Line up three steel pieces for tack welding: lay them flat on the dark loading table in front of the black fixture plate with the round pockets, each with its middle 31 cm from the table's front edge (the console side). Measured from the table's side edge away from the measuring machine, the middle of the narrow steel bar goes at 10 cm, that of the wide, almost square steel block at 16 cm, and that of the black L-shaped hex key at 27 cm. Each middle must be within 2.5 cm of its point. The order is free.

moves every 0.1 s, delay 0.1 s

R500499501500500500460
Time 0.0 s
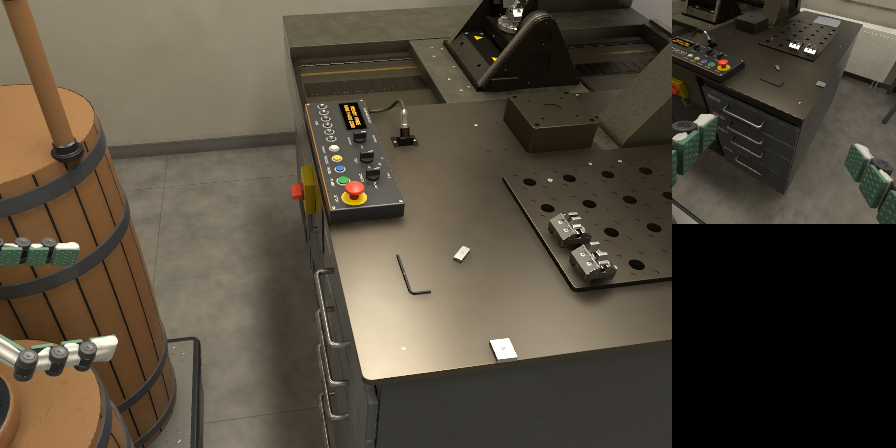C540 R440607346572545552553511416116

R507502506500500500460
R518506513499501500460
R529511521498502501500
R537515528498502501460
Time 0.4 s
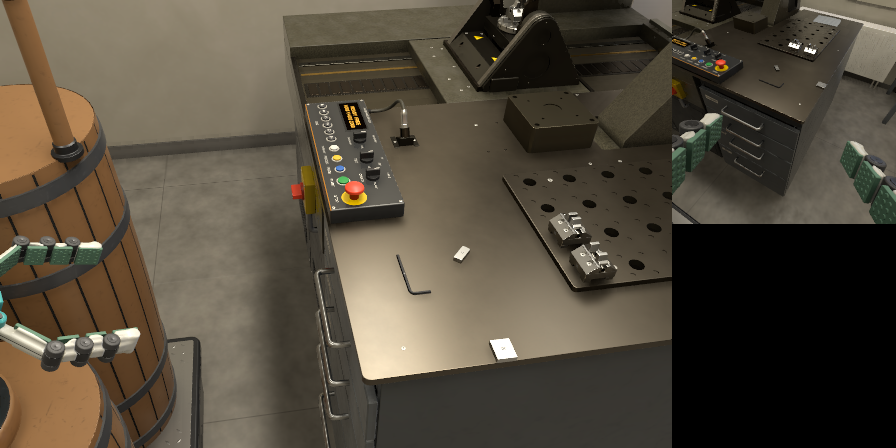C540 R446609349573546551553511416105

R542517532498502500460
R543518532498503500460
R543518532498503500460
R543518532498503500464
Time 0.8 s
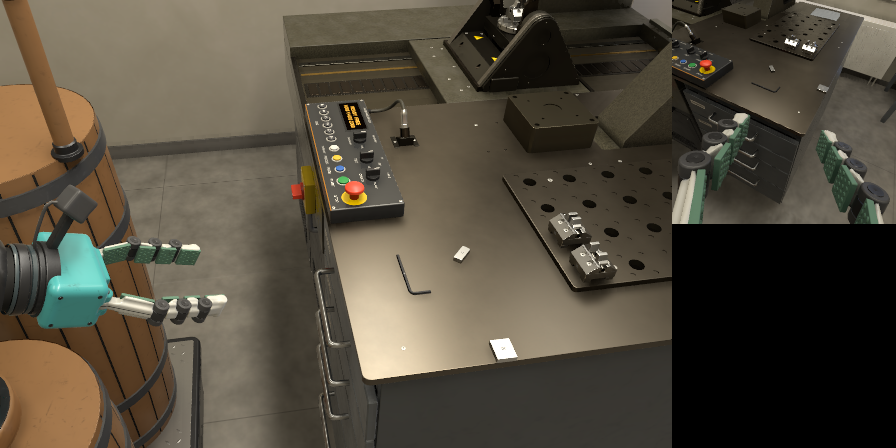C540 R463616362573548548550509414063

R543519532498502500500
R543520532498502501500
R543520532498502501500
R542520532498503501500
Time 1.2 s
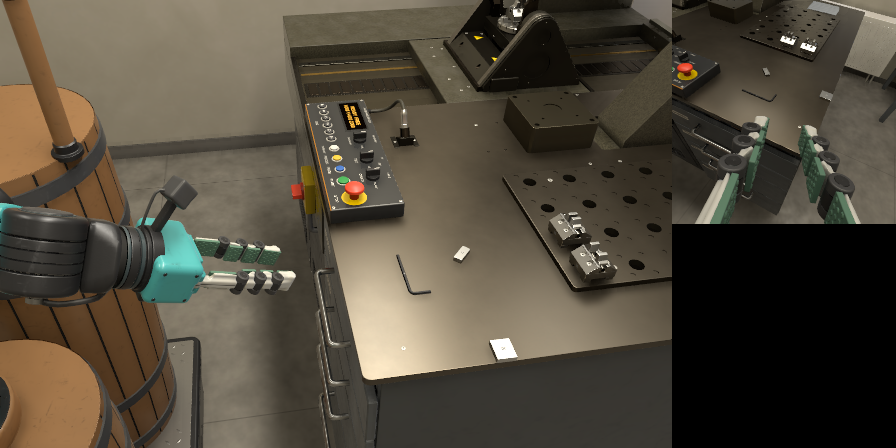C540 R482625376574550544547507412032

R542521531
R542522531498502500500
R542524531498502501500
R541525531498502501500
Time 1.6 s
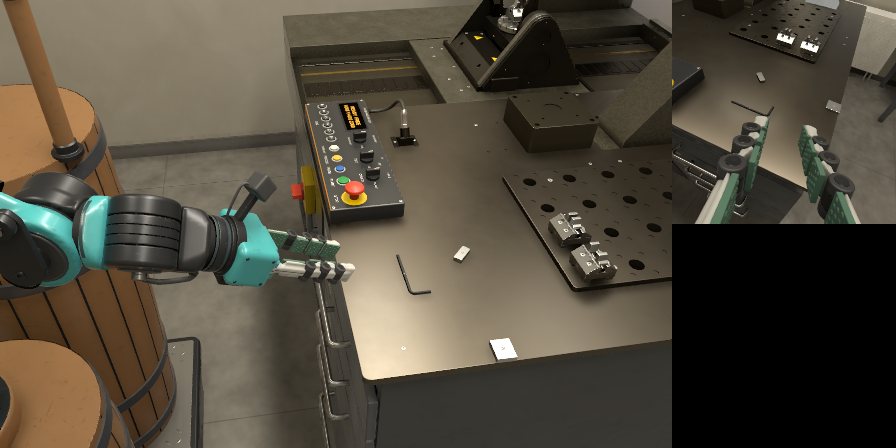C540 R502636391576552539544505410032

R540526530498502501500
R539527530498502501500
R538529529498502501500
R536532527498502501500
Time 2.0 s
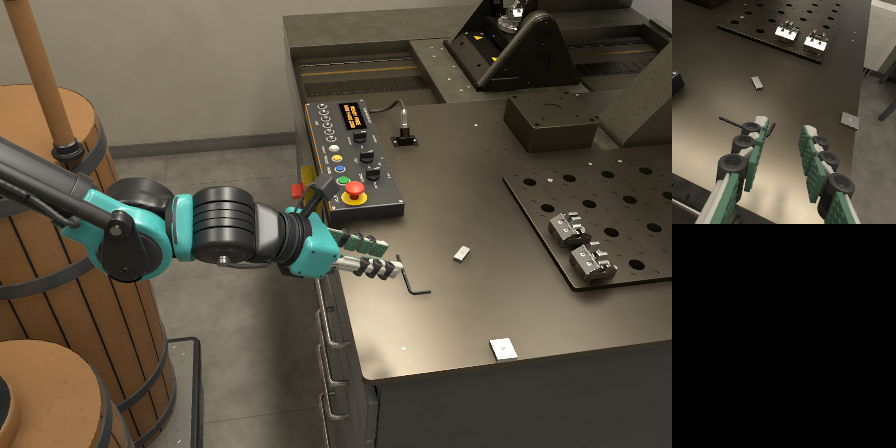C540 R519648404576554536541503409032

R532535524498502501500
R527538520498502501500
R518534514498502501500
R508525507
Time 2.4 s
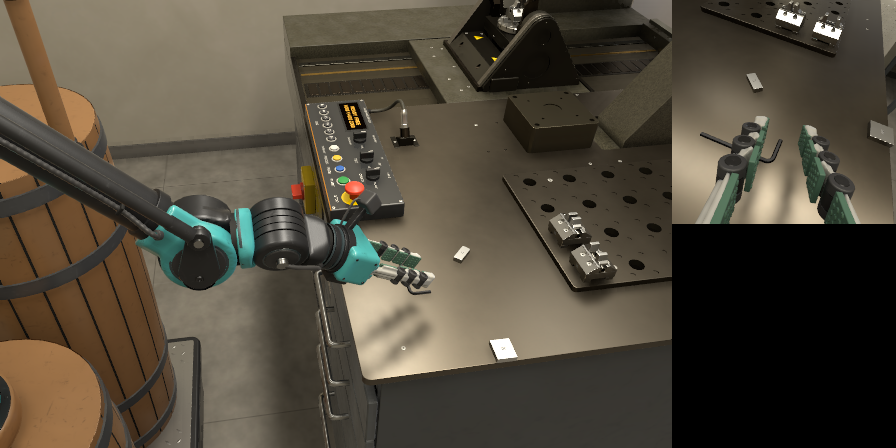C540 R531664413577556532538501407032

R501514503499501500500
R500505501
hold
hold
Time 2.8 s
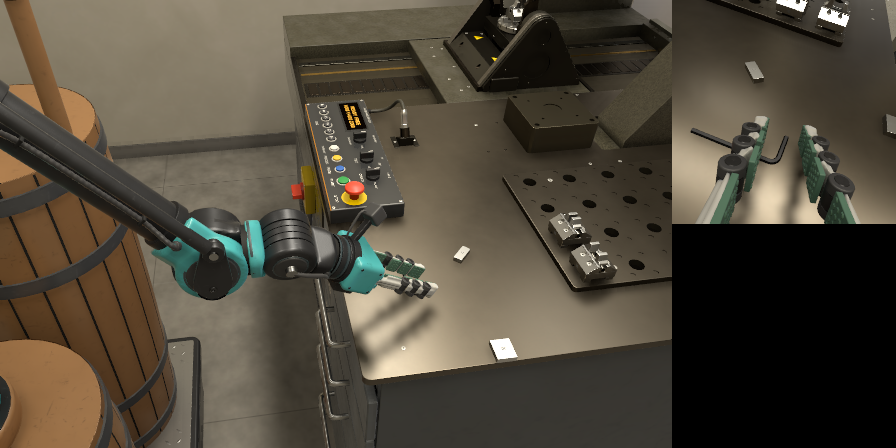C540 R531668413577556531537500407032

hold
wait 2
R498497500
hold
hold
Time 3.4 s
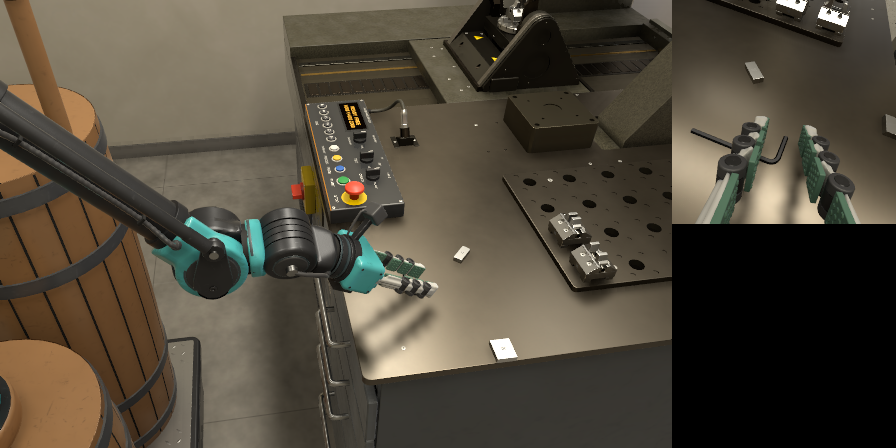C540 R531668413577556531537500407032

hold
R500503500
R501507500
R501507500
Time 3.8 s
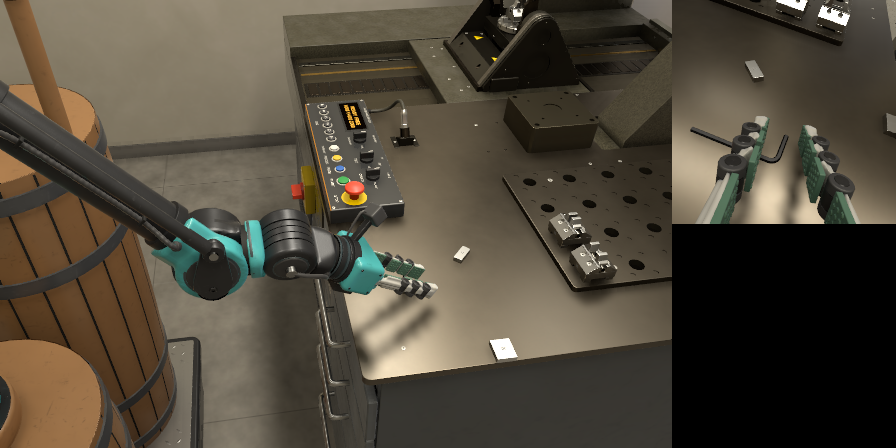C540 R531669413577556531537500407032

R500505500
R498504500
R499504500
hold
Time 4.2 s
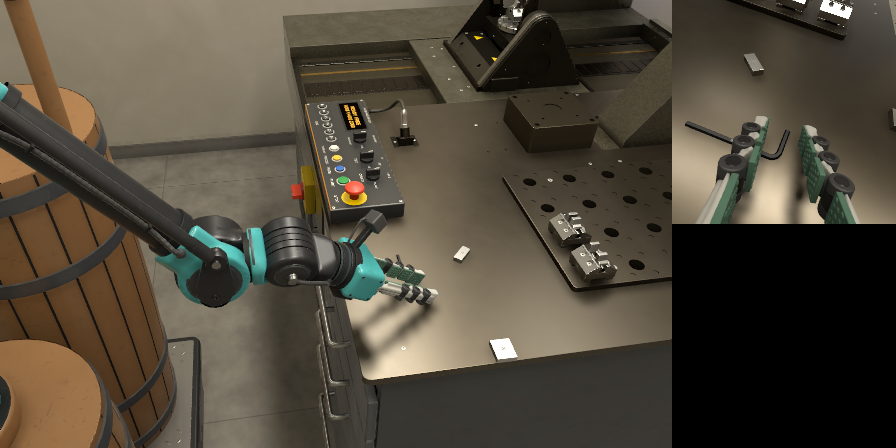C540 R532672413577556531537500407032

hold
R500501501500500501490
R500501501500500501490
R500501500500500501490
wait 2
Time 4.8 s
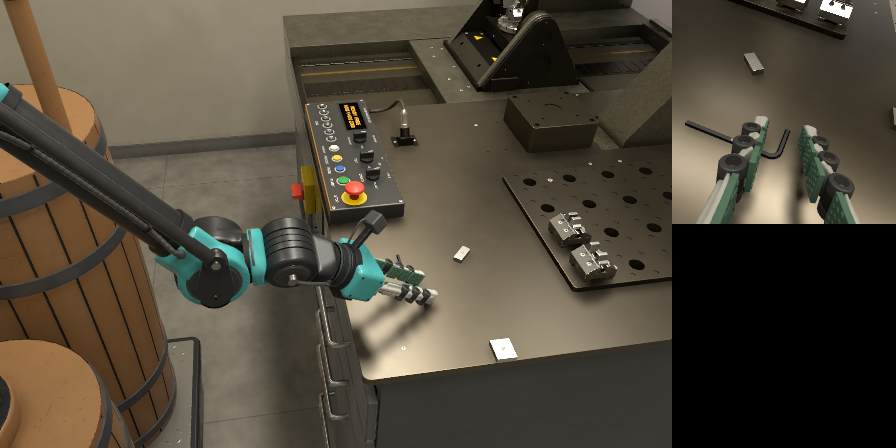C540 R532672413577556531537500407029

R499501502500500500475
hold
hold
hold
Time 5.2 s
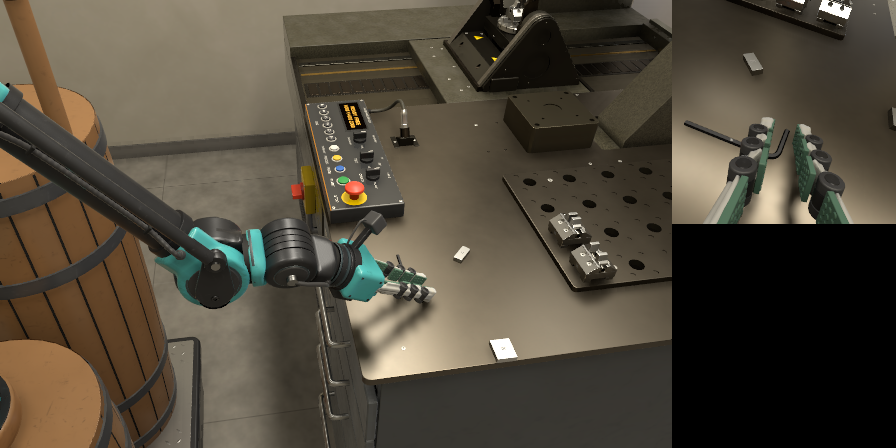C540 R532672413577556531537500407017

hold
hold
hold
hold
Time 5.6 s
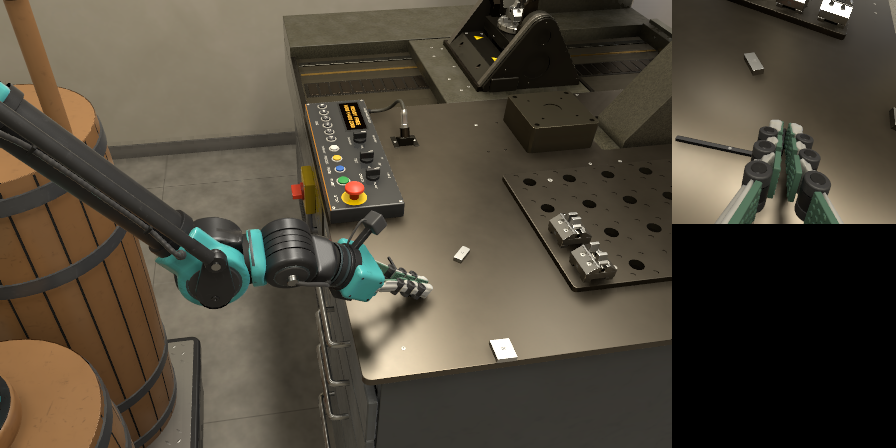C540 R532672413577556531537500407004

hold
R504491503
R511482507
R523478515500499500500
R534479522500499500500
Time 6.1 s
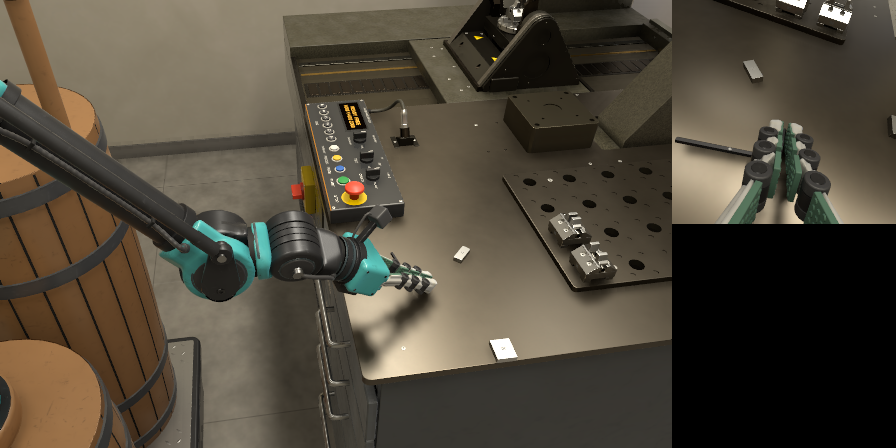C540 R535667415576557530537500407004

R541485527500499500500
R543490528500499499500
R544495528
R544499528501499499500
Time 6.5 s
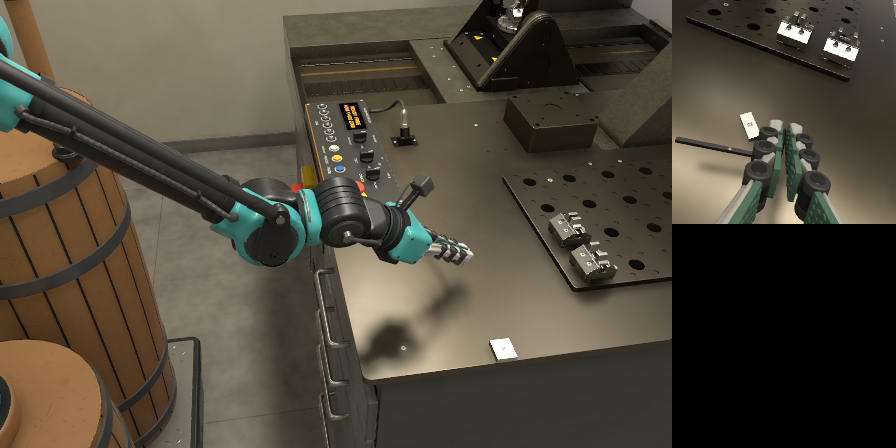C540 R553662426576557531538500408004

R543504527
R541508526500499499500
R534513522500499499500
R525516517
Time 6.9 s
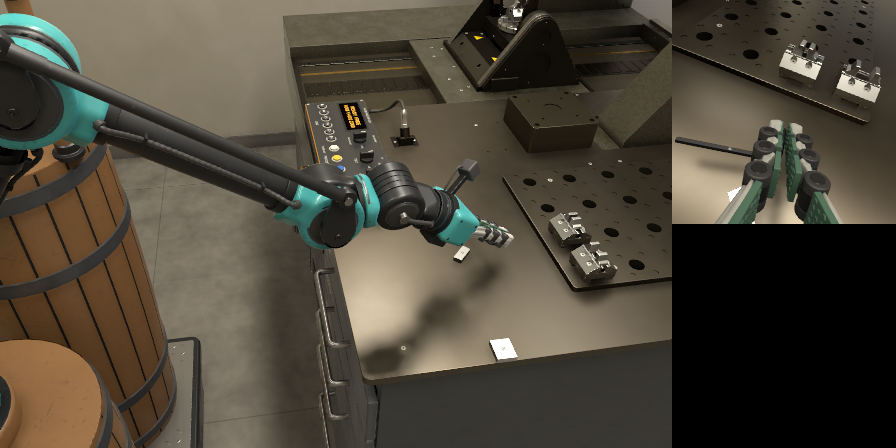C540 R569664437575557532539500408004

R514515510501499499500
R506511505500499499514
R501506501500499500512
hold
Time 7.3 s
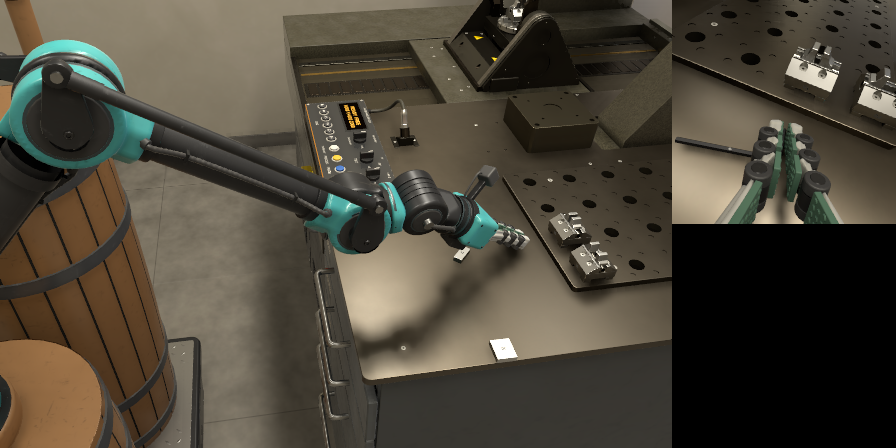C540 R577671442576556533541500409004

hold
hold
hold
hold
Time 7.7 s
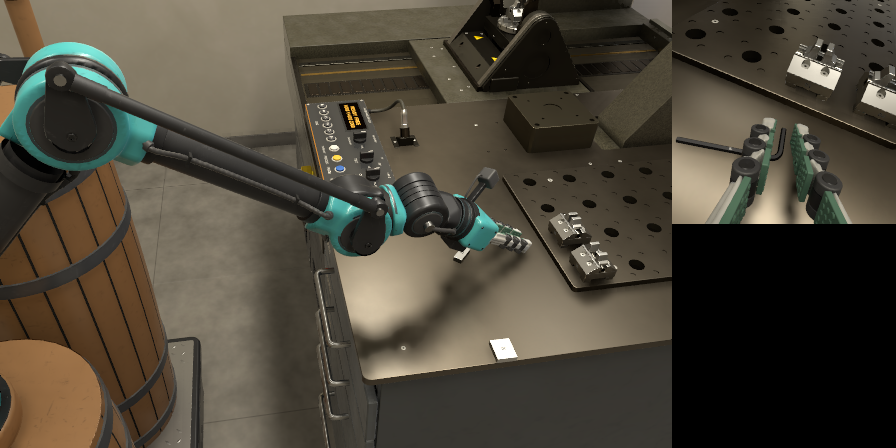C540 R577672442575557534541500409018

hold
R498491499500497500500
R494483499500493499515
R482479496500488499500
R471480493500484500500
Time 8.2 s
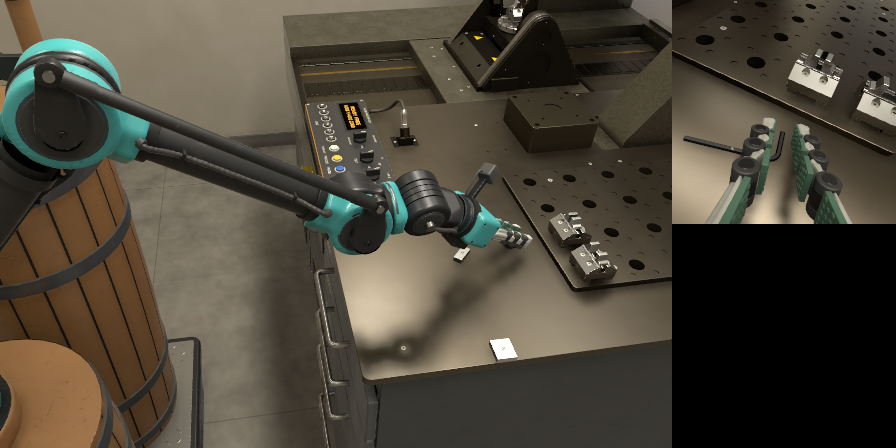C540 R575668441573556539547500412018

R463485489501482500500
R460493489501481499500
R462500490501482499500
R467505492501482500500
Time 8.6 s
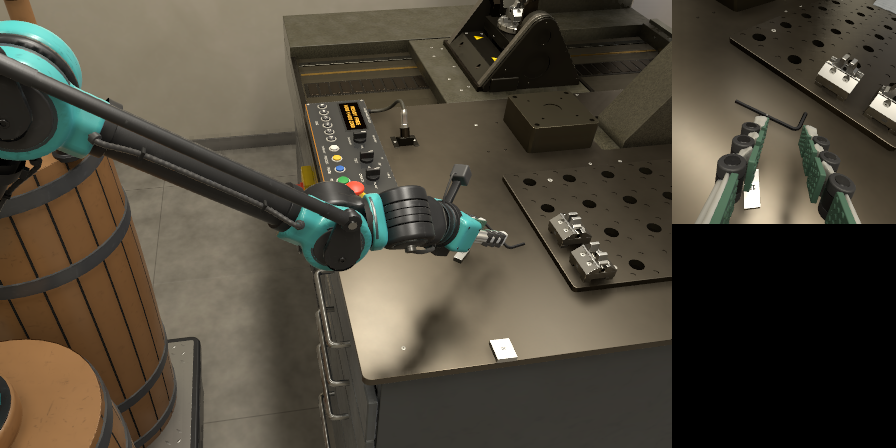C540 R560663437561555556568500427033

R476507494501483500500
R485507496501486500500
R493504499500492500500
R497501500500497500500
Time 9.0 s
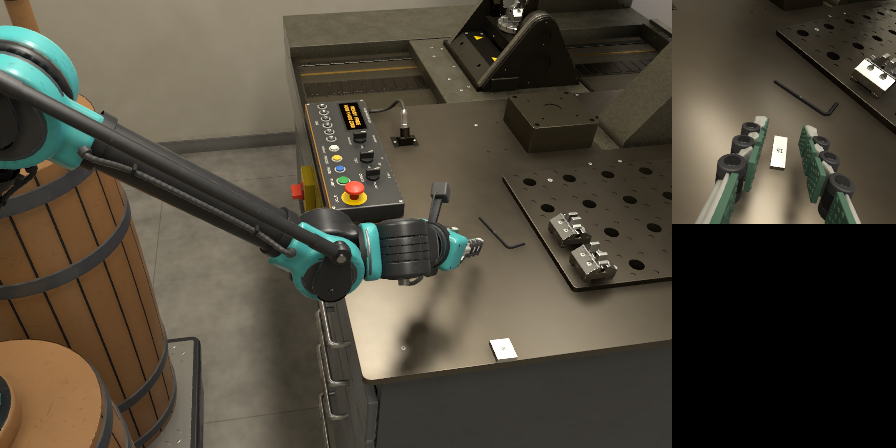C540 R552666435548554569582500442033

hold
hold
R499505500
R499510500
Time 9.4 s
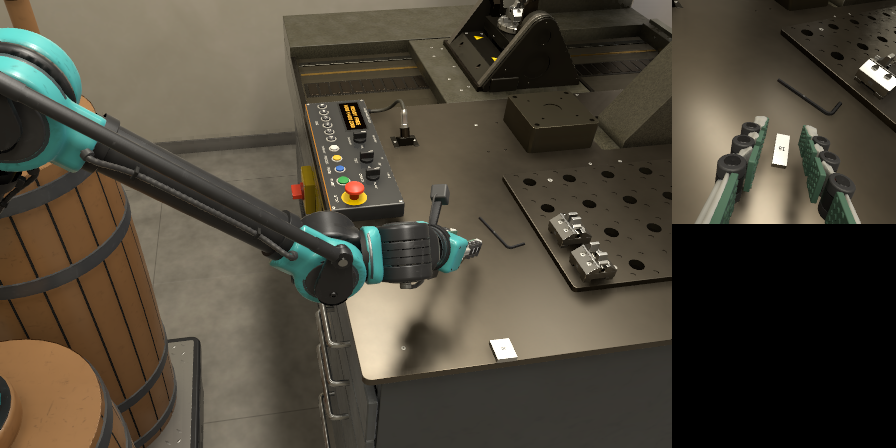C540 R551667434548554569582500443033

R500511501
R500507501
R499503500
hold
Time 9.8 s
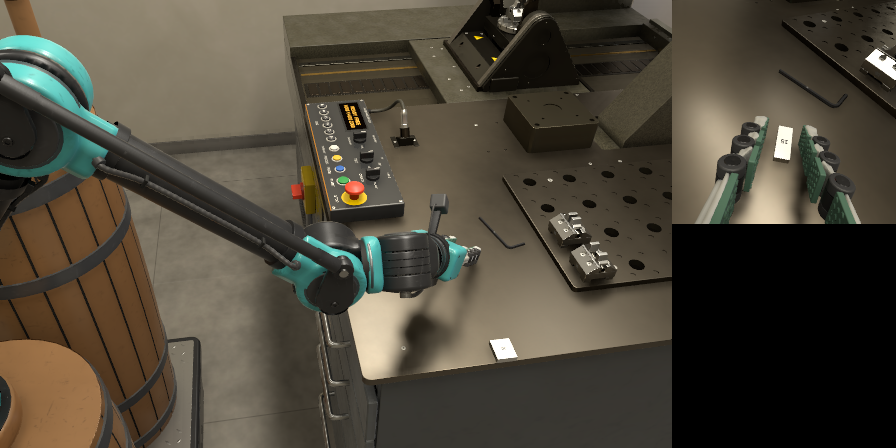C540 R551671435548554569582500443033

hold
R499499501500500500467
hold
hold
R499498500
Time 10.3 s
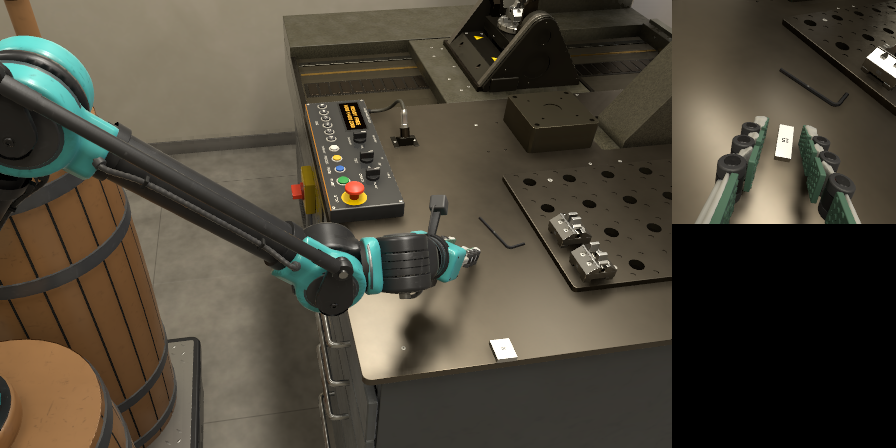C540 R551671435548554569582500443033

hold
hold
hold
hold
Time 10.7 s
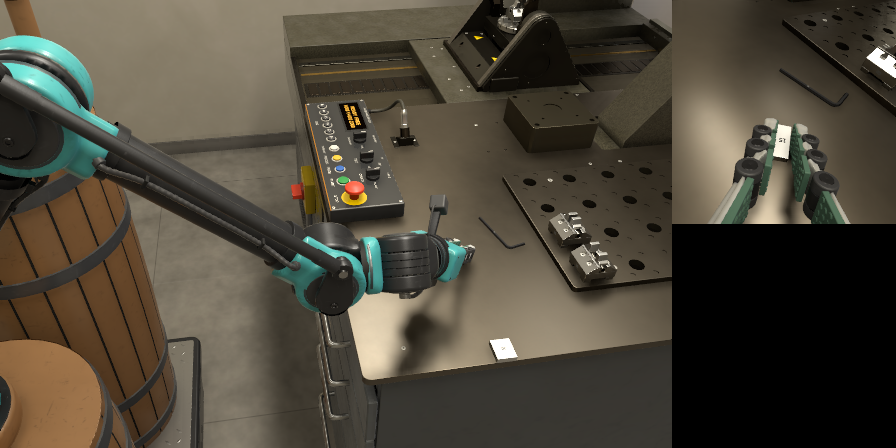C540 R551671435548554569582500443014

hold
hold
R502489497500505500500
R506481493500510500500
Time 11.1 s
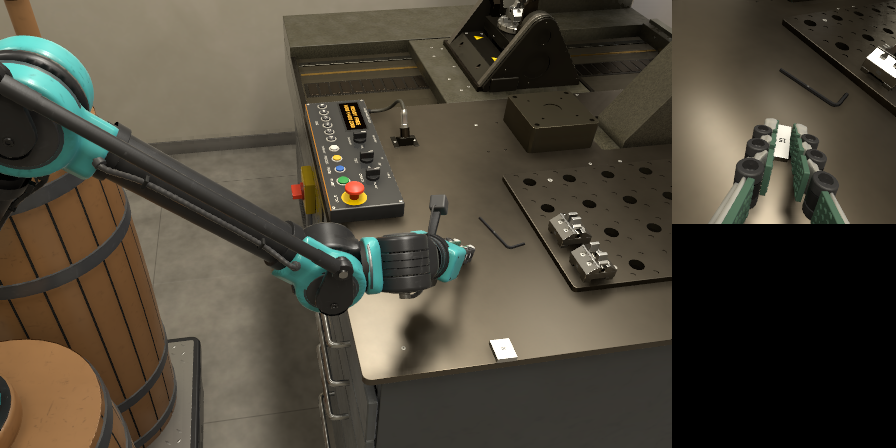C540 R551671435548554569582500443014

R516477485499514500500
R527478476500517500500
R533485469500519499500
R535494467500520499500
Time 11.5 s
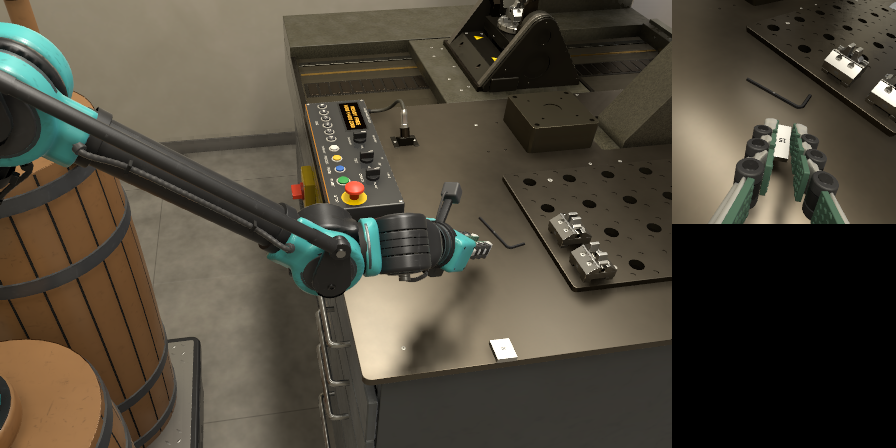C540 R558663428559555559571501429013

R535502467500520499500
R533509470500519500500
R526514476499519500500
R518517483499519499500
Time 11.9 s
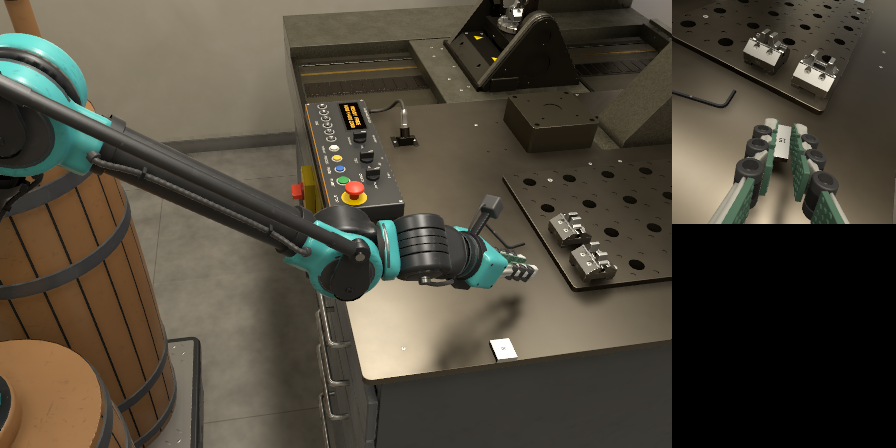C540 R573664415573555541549501413013

R508515491499515499500
R503512496500510500515
R500506499500505500510
hold
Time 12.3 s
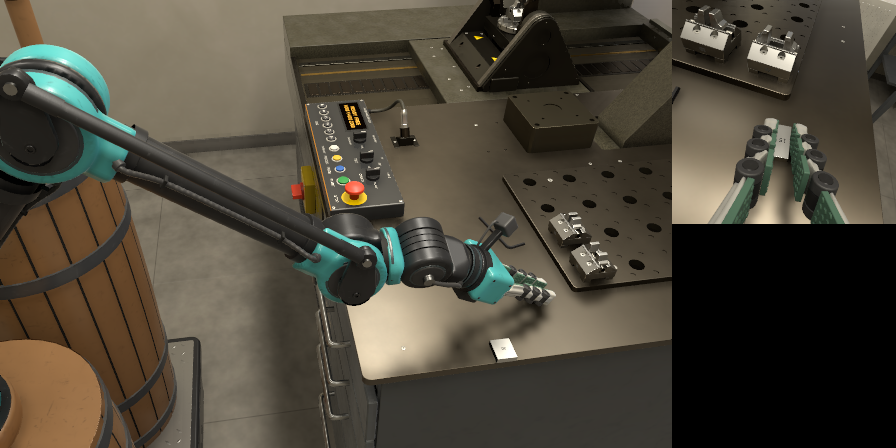C540 R579671410580554525529500404013

R499499500
hold
hold
hold
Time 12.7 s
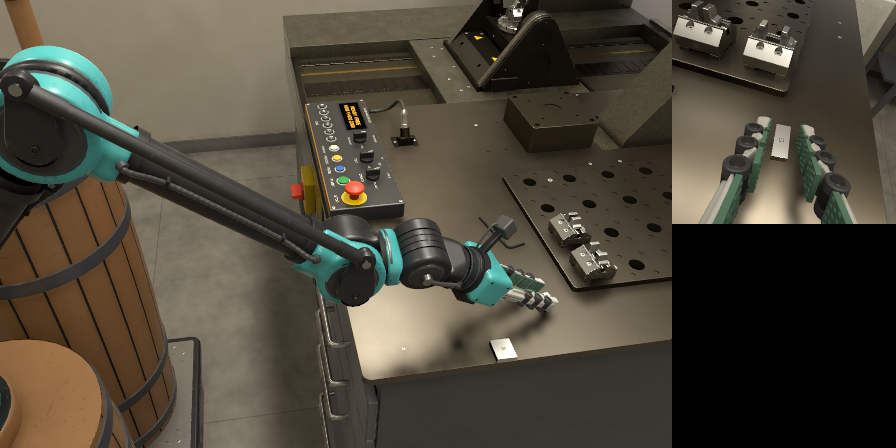C540 R579671410581554523528500404029

hold
hold
hold
hold
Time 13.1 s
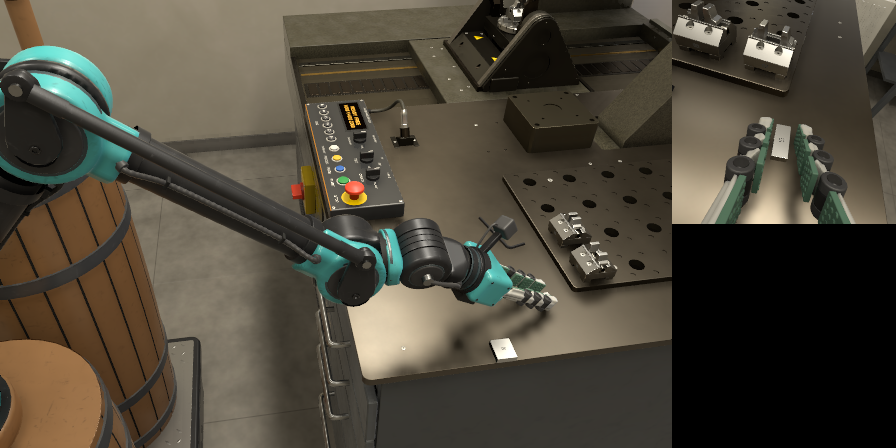C540 R579671410581554523528500404024

hold
R497490498
R493481494500501500529
R484478483500502500500
R476480473500503500500
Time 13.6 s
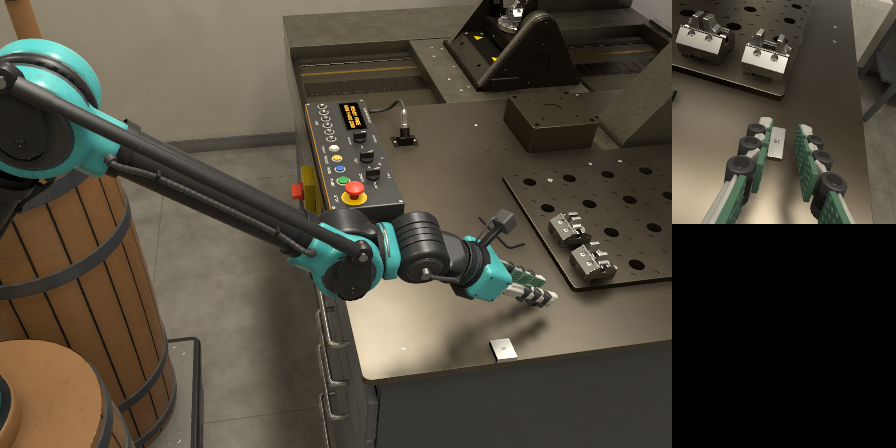C540 R577667408581555523527500404024

R470487466
R469495464500502500500
R470502465500503500500
R473505470
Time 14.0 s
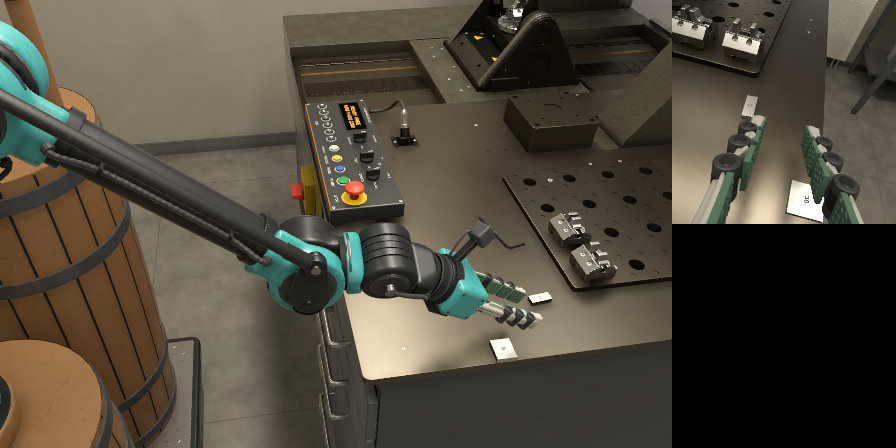C540 R563663392582554519523500403051

R481507478500502500500
R488507487499502500500
R494505494
hold
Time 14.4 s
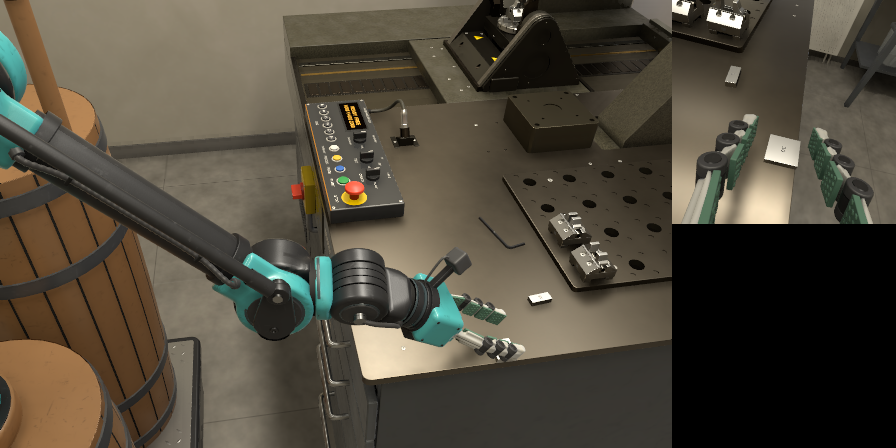C540 R558666385582554517521500402053

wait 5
R499498501
hold
hold
hold
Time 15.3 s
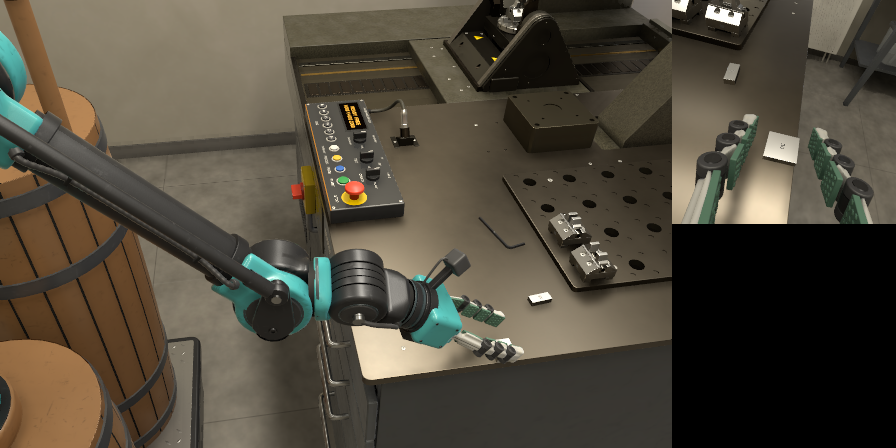C540 R558666385582554517521500402053

R500504501
R501510501
R501511501
R500507500
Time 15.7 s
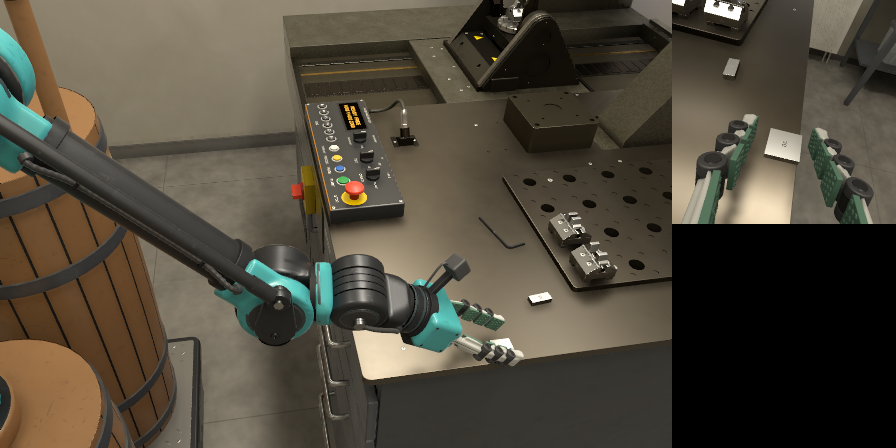C540 R558670385582554517521500402053

R499503500
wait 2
R499498500500500500460
R499498500500500500460
R499498500500500500460
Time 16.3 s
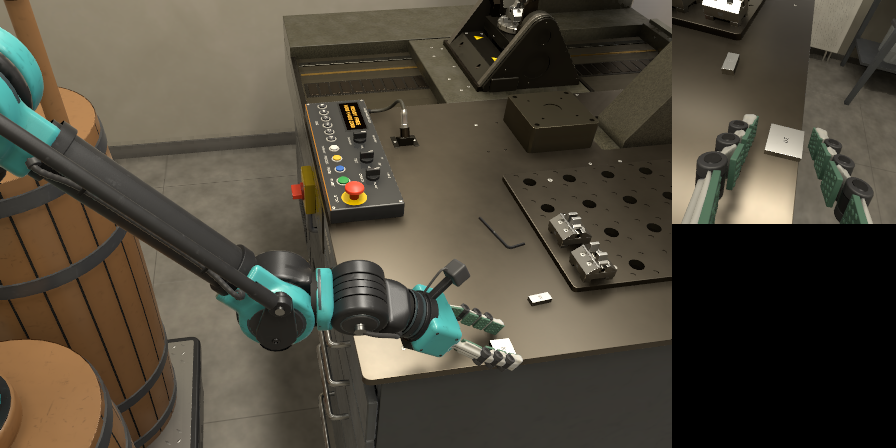C540 R558671385582554517521500402053

hold
R499499501500500500460
R499499501500500500460
R499499501500500500490
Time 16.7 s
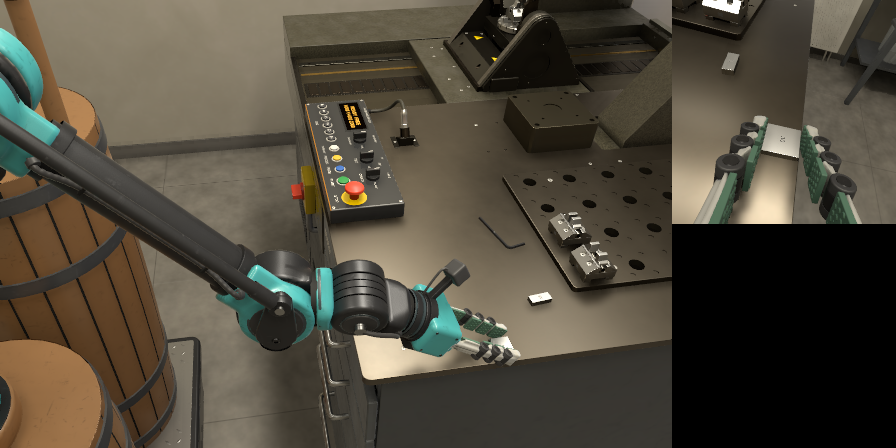C540 R558671385582554517521500402034

R499499500500500500490
R499499500500500500490
hold
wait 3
R501489505500499500500
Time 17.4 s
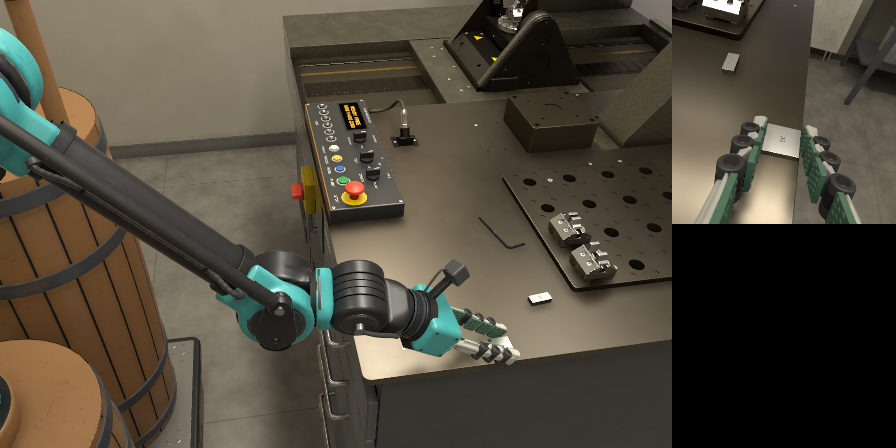C540 R558671385582554517521500402034

R505479513500498500500
R511476527500497500500
R517479539500497500500
R521486547500496499500
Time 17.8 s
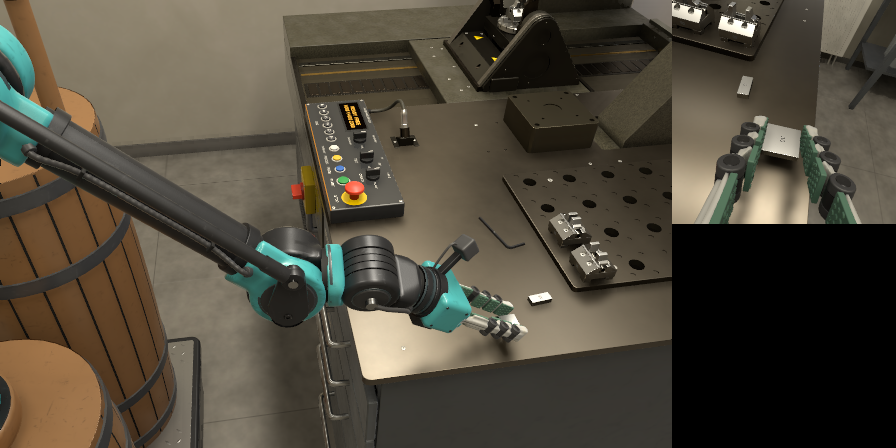C540 R562664393581555520524500403034

R522493550500495499500
R521501549501495499500
R520507547501495499500
R516513539500495499500
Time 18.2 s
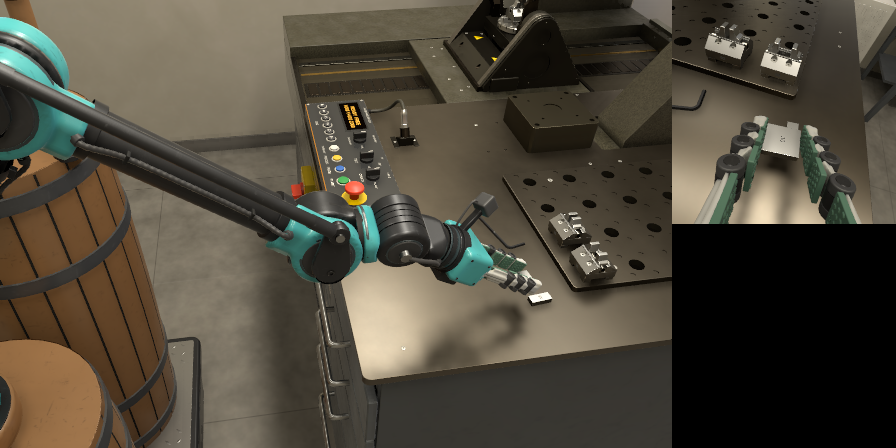C540 R571663414580555525530500404034

R512516530
R507516517500498500500
R503513508501498500515
R499506502501499500510
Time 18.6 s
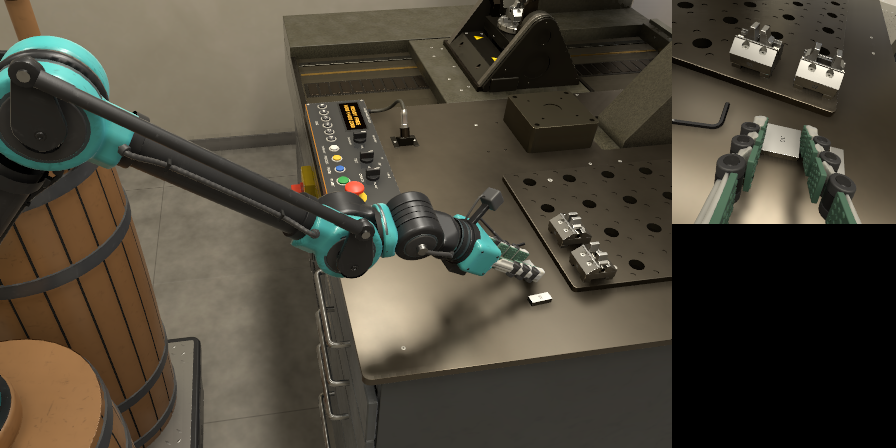C540 R576670424579555528534500406034

hold
hold
hold
R500499500
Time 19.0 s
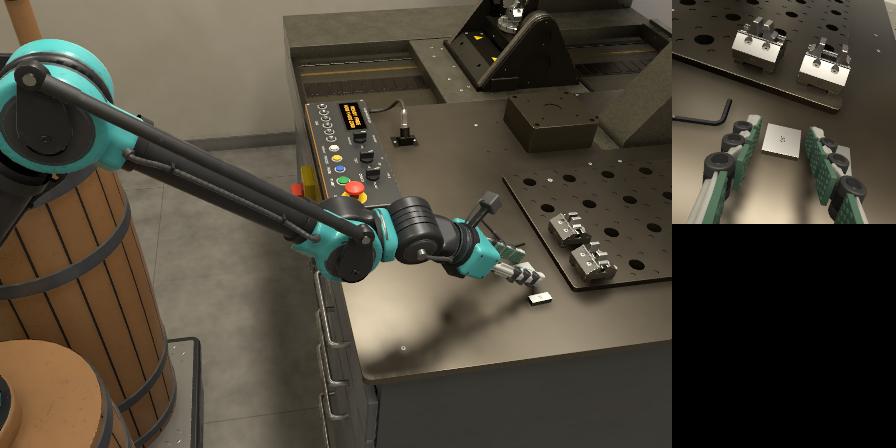C540 R576671425579554529534500406045

hold
hold
hold
R497488500
R494476499500500500540
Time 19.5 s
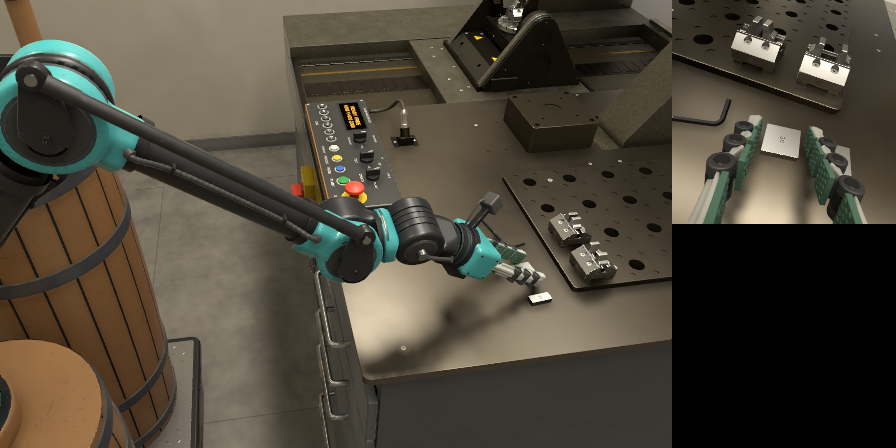C540 R576671425579554529534500406044

R485466495500500500540
R476462492500500500540
R468465489500500499540
R466471489500500499540
